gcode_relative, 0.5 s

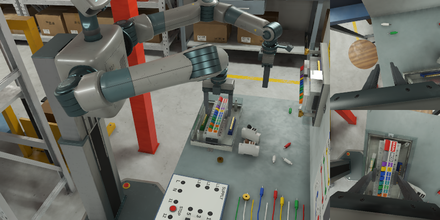R 503 145 85, 0 0 -100, 100 -8 0, 89. L 704 366 112, 0 0 -100, -10 -100 0, 39. Base. Camera 624 -988 977, -25 76 -61, 97 24 -9

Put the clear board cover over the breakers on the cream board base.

T1 G91 G1 X-0.3 Y0.0 Z-4.9 A0.0 B0.0 C0.0 S74.7
